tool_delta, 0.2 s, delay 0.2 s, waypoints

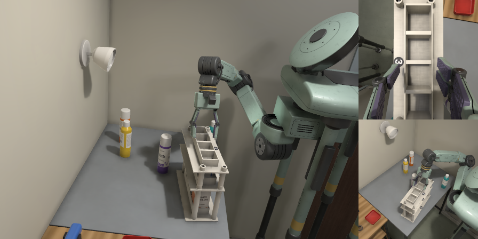R 154 534 1027, 4 94 -34, -99 0 -11, 69. Base. Camera 800, 5 43 90, 99 -11 0

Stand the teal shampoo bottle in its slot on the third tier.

R448475443495502514505 B500500500
